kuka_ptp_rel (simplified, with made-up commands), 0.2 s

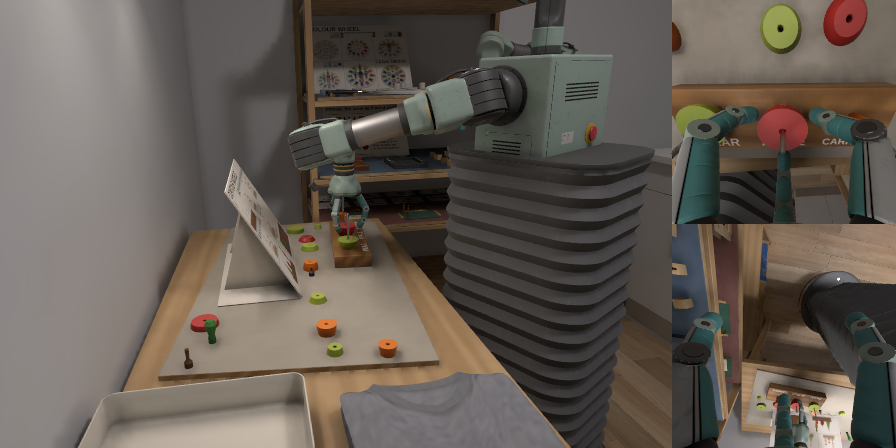R joints 110 59 -87 131 -111 121 82, 350 -262 1137, 0 0 -100, -64 77 0, 142, tips 0 -82 147, 71 41 147, -71 41 147. L joints 68 46 -83 106 -139 103 22, 464 235 886, 0 0 -100, 100 -10 0, 66, tips 0 40 146, 36 -20 147, -35 -21 146. Torso joints 427. Base. Camera -560 1070 1306, 75 -59 -30, -62 -78 -3

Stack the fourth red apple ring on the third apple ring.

L: PTP_REL {A1 2.55, A2 0.52, A3 0.28, A4 1.45, A5 1.17, A6 2.41, A7 -0.43}
L: GRIP(66.4)
